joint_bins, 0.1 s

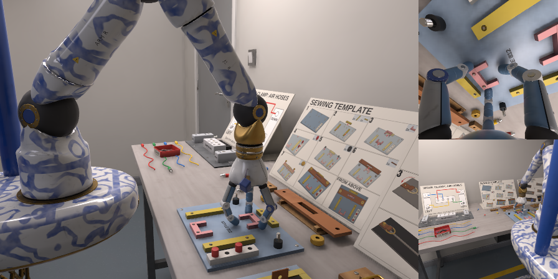R joints 34 37 23 114 -25 34 -114, 465 -109 23, 0 0 -100, -50 86 0, 56, tips 0 -39 147, 25 14 145, -35 21 147. Torso joints 535. Base. Camera 177 -697 360, 31 93 -22, 95 -32 0

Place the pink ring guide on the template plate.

128 128 128 128 128 128 129 107 128 127 128 128 128 128 128 128 128 128 128 128 128
